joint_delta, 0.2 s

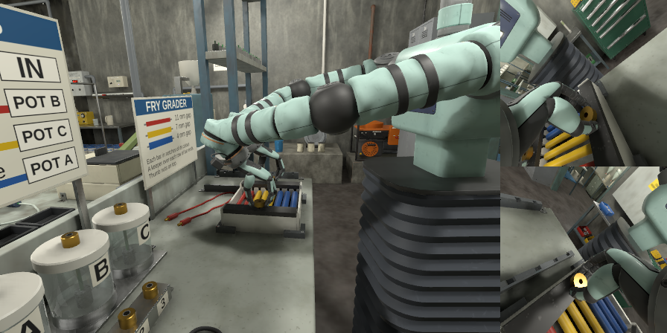R joints 79 29 -85 62 156 -126 -96, 445 -124 961, 1 -1 -100, -99 -13 0, 23, tips 13 20 104, 18 56 105, 4 56 105. L joints 76 16 -71 40 153 -135 -87, 476 82 958, 0 0 -100, 100 6 0, 23, tips 13 -19 105, 18 -55 106, 3 -54 106. Torso joints 348. Base. Camera 460 732 1229, 6 -96 -26, -100 -5 -4

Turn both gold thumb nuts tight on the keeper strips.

R469565528542484667623485t501505499i500497499m500498499 L517451482486483362379485t501494499i499508498m501502499 B500500500
